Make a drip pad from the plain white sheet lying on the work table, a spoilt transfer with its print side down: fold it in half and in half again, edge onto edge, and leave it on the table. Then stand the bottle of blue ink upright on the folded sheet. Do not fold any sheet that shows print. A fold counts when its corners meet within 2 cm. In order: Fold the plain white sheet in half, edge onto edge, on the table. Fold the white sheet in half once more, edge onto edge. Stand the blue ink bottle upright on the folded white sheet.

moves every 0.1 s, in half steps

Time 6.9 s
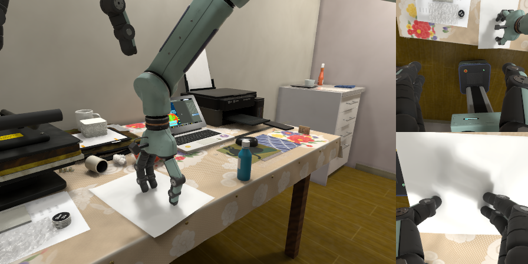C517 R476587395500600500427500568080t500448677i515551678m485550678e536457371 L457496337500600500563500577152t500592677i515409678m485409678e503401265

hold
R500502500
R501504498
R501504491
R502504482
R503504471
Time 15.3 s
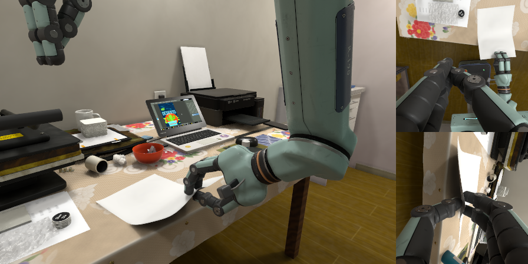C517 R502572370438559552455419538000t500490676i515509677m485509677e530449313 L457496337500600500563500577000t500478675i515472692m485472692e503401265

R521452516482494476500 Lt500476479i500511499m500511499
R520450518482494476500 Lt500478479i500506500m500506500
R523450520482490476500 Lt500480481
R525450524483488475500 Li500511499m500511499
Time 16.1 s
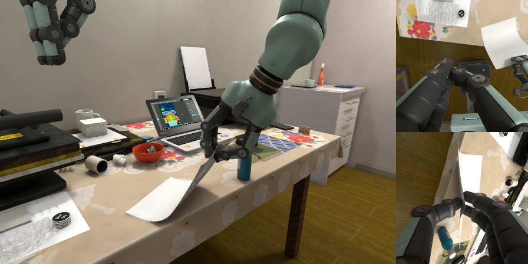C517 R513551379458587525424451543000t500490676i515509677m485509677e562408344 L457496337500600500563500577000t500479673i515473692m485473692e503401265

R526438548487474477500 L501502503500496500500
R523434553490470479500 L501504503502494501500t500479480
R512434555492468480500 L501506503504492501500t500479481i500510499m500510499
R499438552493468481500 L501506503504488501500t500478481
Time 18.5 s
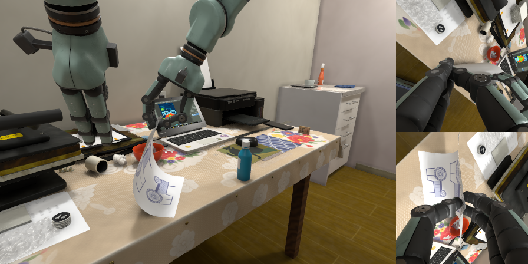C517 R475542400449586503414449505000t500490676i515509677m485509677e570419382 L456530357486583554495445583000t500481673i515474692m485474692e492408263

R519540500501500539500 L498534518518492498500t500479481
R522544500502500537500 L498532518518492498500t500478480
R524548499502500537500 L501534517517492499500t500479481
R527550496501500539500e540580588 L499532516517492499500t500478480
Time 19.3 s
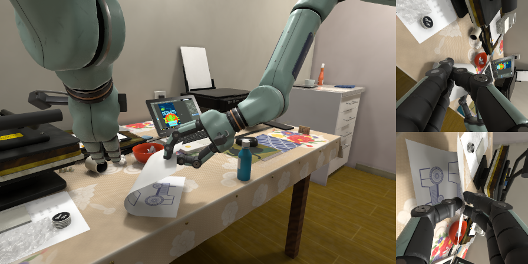C517 R486566400413550506451413503000t500490676i515509677m485509677e587452416 L455543365480568571484427566000t500481673i515474692m485474692e473425260

R535566497501500524500 L501520510513496499500t500478481
R524548496501500517500 L498514506508496498500t500478480e483524501
R512526496 L501508503t500478481
R506510499 L502502501502500501500
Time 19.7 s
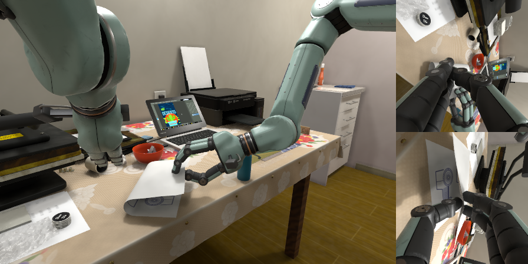C517 R490574400409541506459409503000t500490676i515509677m485509677e592471423 L455545366479565573482424562000t500481673i515474692m485474692e469431260

hold
L498500499
hold
hold
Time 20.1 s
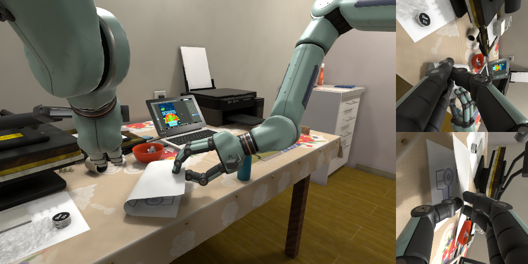C517 R490575400409541506459409503000t500490676i515509677m485509677e592471423 L455545366479564574483423562000t500481673i515474692m485474692e469431260

R500502500499500497500 L504506512
R498508499499500494500 L506514528
R496514499499500490500 L511524553
R493518500500502486500 L515532572
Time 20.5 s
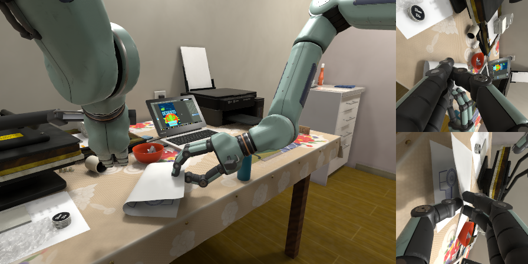C517 R490577399411545506455411503000t500490676i515509677m485509677e590470422 L457549374479564574483423562000t500481673i515474692m485474692e468434265

R493522500499502483500 L519538584
R493524500499502483500 L518542589
R493522500499500483500 L517546588e516546589
R494520498499500483500 L516552578e515550579
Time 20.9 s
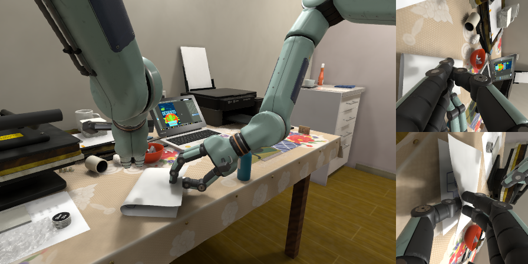C517 R488582399417556506444417504000t500490676i515509677m485509677e584466419 L461559392479564574483423562000t500481673i515474692m485474692e470443283

R496516499499502487500 L510560557e507558562
R497510498498502492500 L505564537t500477481e497562541
R497504498501500496500 L501562517t500478481e491558525
L498554503e488550511
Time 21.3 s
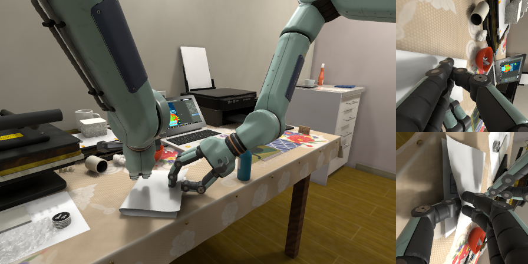C517 R487584399420560507440420505000t500490676i515509677m485510677e580464417 L462572399479564574483424562000t500481673i515474692m485474692e470456293

L497544498e490540505
L496536499
L497532501t500477482i500510499m500510499
L497526501t500476482i500511499m500511499
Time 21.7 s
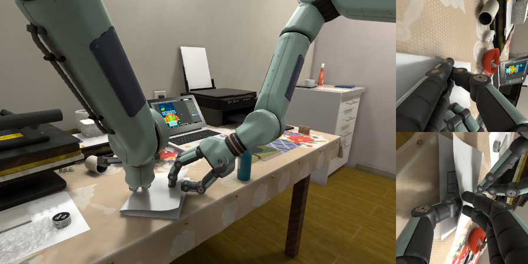C517 R488584399420560507440420505000t500490676i515509677m485509677e579464416 L461580399479564574483423562000t500480673i515474692m485474692e468464294

L498520499t500476484
L498512499t500475483i500512498m500515497
L498506499t500476484i500513498m500514498
Lt500473481i500514498m500516498
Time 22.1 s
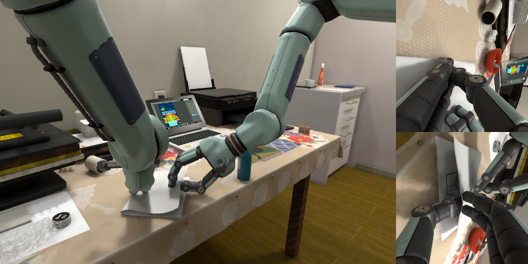C517 R488584399420560507440420505000t500490676i515509677m485510677e579464416 L461581399479564574483423562000t500480675i515474691m485474691e468466294

Lt500475483m500517497
Lt500473481m500519496
Lt500475482m500522495
Lt500475482i500515498m500515497
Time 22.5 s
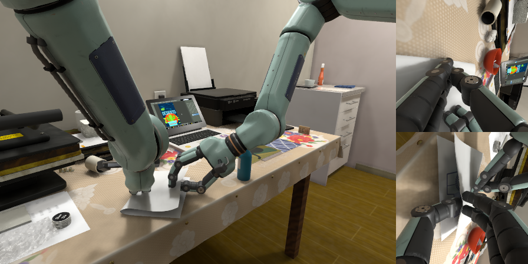C517 R488584399420560507440420505000t500490676i515509677m485509677e579464416 L461581399479564574483423562000t500477675i515473692m485474691e468466294

Lt500475483i500516497
Lt500476484i500517497
Li500519496m500515498
Lt500478485i500521496
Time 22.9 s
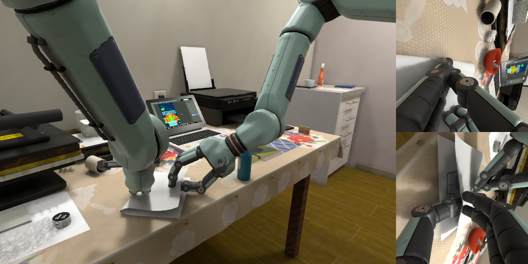C517 R488584399420560507440420505000t500490676i515509677m485509677e579464416 L461581399479564574483423562000t500476675i515472692m485472691e468466294

Lt500480486i500524495
Lt500478485i500526494m500517497
Lt500479486i500527493m500516498
Lt500478485i500529492m500518497
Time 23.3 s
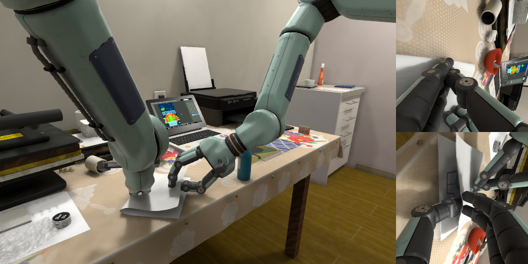C517 R488584399420560507440420505000t500490676i515509677m485509677e579464416 L461581399479564574483423562000t500475674i515474691m485472691e468466294

Li500516497m500520497
Lt500482488i500511499
Lt500480486i500510499m500523496
Lt500482488i500511499m500525495
Lt500480486i500513498m500527495
Lt500481487i500515498m500529494
Rt500495500i500505501m500504501 Li500516498m500532493
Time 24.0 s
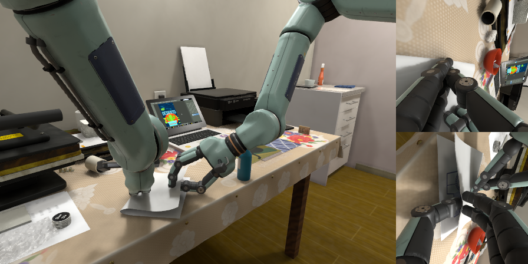C517 R488584399420560507440420505000t500489676i515509677m485510677e579464416 L461581399479564574483423562000t500475674i515472691m485473691e467466294

R500498500t500490500i500510501m500509501 Lt500480486i500519497m500533492
R502498501499500497500t500488500i500512501m500512501 Lt500481487i500519497m500535491
R502496501t500489500i500511500m500511500 Li500523496
R500494500501500496500t500490500i500511500m500511500 Lt500479486i500524495m500519497
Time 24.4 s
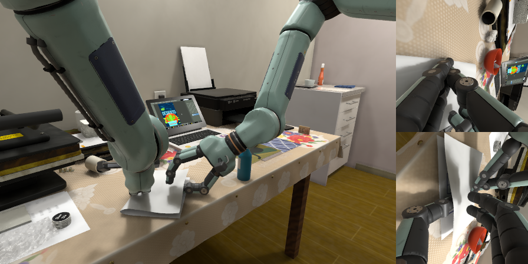C517 R488583399421561507439421505023t500476676i515522678m485522678e579463416 L461581399479564574483423562000t500475675i515474691m485475691e468466294

R501494498499500494500t500490500i500511500m500511500 Lt500480487i500526494m500515498
R504492501499500494500t500489500i500511500m500511500 Lt500479486i500528493m500514498
R512492500499500494500t500489500i500511500m500511500 Lt500481487i500515497
R520488499500500493500t500489500i500512500m500511500 Li500511499m500516497
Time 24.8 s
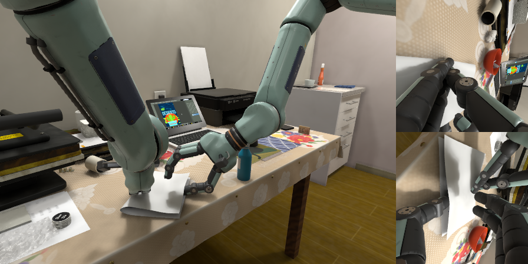C517 R490582399424564506436424506049t500463676i515535678m485535678e579459415 L461581399479564574483423561000t500475674i515473691m485473691e468466294

R529486495500500493500t500489500i500512500m500512500 Lt500479486i500510499m500519497
R534478496500500488500t500488500i500512500m500512500 Lt500481487m500523496
R532466499499500480500t500489500i500511500m500512500 Li500513498m500526495
R517456499493502474500t500489500i500511500m500512500 Li500515498m500527495
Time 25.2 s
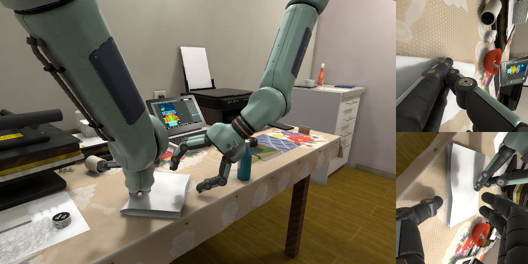C517 R496576398431572506428431506078t500449676i515549678m485549678e580448411 L461581399479564574483423562000t500474674i515472691m485473691e468466294

R497454501486508470500t500489500i500512500m500512500 Li500517497m500529494
R483458503480514465500t500491500i500510500m500509500 Lt500482488i500519497m500531493
R469470504470520466500 Li500520496m500532493
R462486504463528469500 L498500499i500523496m500534492
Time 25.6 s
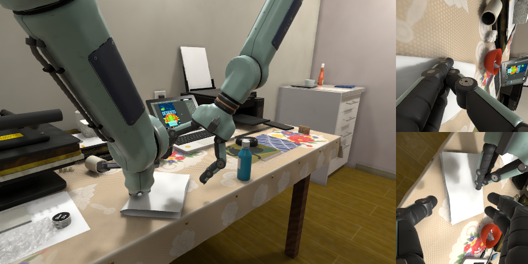C517 R493569399450586498416452526098t500439676i515560678m485559678e576434400 L461582399479564574483423562000t500475674i515474691m485474691e468466294

R458498506459532471500 L497486501i500525495m500536491
R456500505461534472500m500501500 L494466498t500480486i500518497m500537490
R458502506463536473500 L488442492500504500500t500481487i500511499m500520496
R457502503468536476500 L482428483500512500500i500509499m500514498
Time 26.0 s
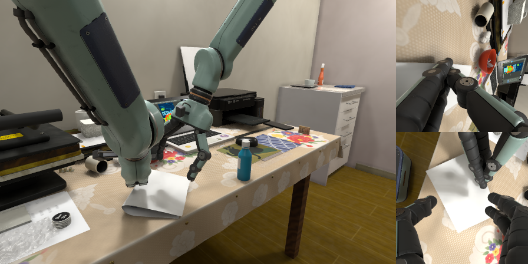C517 R484570400465592483421480558099t500439676i515560678m485560678e566437395 L459573398480564574484423562000t500475674i515471692m485473691e468461292

R461504501478538479500 L474432466500524500500t500479485i500507499m500513498
R464504500487540480500 L472446451501534498500t500481487i500513498m500516497
R467502500497538483500 L472460441501536498500t500481486m500516498
R471504500503534485500 L471470443500536500500t500480485m500513499
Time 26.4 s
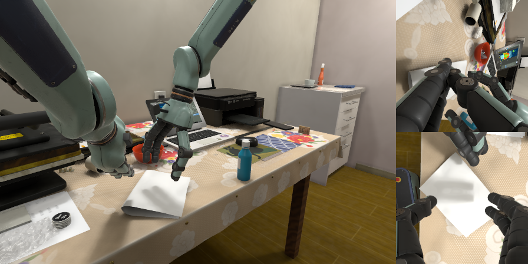C517 R477570400473595484438495578099t500439676i515560678m485560678e554441387 L454562388497564577498423564000t500475675i515470692m485472692e459457272

R476504501504532486500 L475476448500536500500t500482487i500514498
R476502501502532487500 L474478445500538500500t500481485m500509499
R471504500502534487500 L472478441501540498500t500480484i500512499m500511499e474556409
R470504502503536485500 L470476440501540498500t500479483
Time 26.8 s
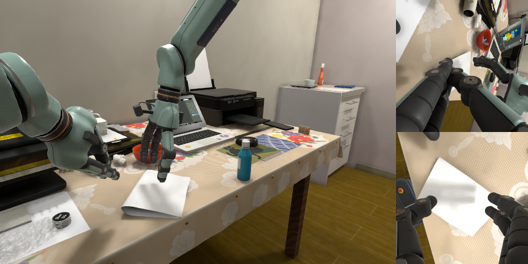C517 R472571401480598491459500591099t500439676i515560678m485560678e544444376 L449557376517565574515424563000t500476675i515472692m485471692e452466252

R470504502504536483500 L472472441501542498500t500479482i500510499m500510499e490532453
R470504502505536484500 L471474438501542498500t500479482e496516473
R468504501504536483500 L473474439501544498500t500480482m500509499e499502497
R470508502503536485500 L473472439501544498500t500480481i500509499e502492511
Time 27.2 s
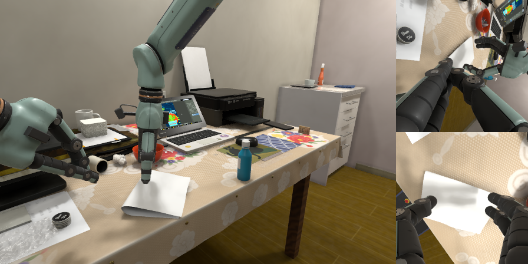C517 R465572401491600497485502599099t500439676i515560678m485560678e535451365 L443552363539565566533424555000t500477674i515472692m485472692e451469245

R472516503504534486500 L475472440500542500500t500477478e502488525
R475524502503532488500 L475472443500540500500t500477478i500508499
R478538500502524489500 L477476451501536498500t500477478i500507499
R486554500502516494500 L482484462499528497500t500478480
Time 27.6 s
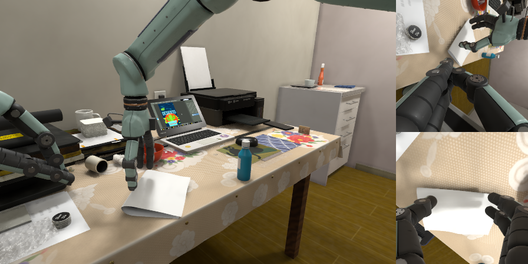C517 R460578401499600499506501600099t500439676i515560678m485560678e529466360 L438546351555564554546423544000t500479674i515473691m485473692e452468249

R493558500501508496500 L491492477498518499500t500480482
R499548502 Lt500477479
R500530500 Lt500477480
R500518500 Lt500476479
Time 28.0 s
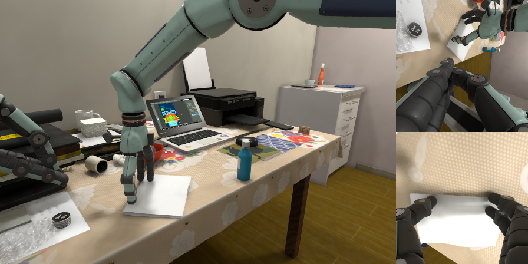C517 R460587401501600500508500600099t500439676i515560678m485560678e527476361 L438546349558564550548423542000t500479674i515474691m485474691e452469251

Lt500477480
Lt500476479m500506499
Lt500477480
Lt500476479
Lt500477480
Lt500476479
R502494501 Lt500477480
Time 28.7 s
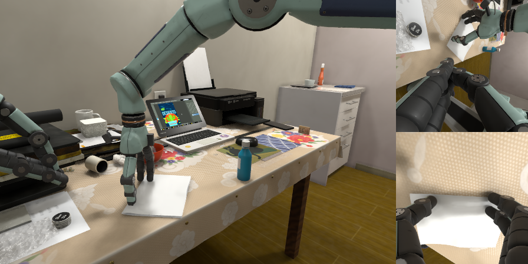C517 R460588402500600500508500600099t500439676i515560678m485560678e527476361 L438546349558564550548423542000t500479674i515474691m485474691e452469251

R503484499 Lt500476479
R510472499
R521468497
R539474495
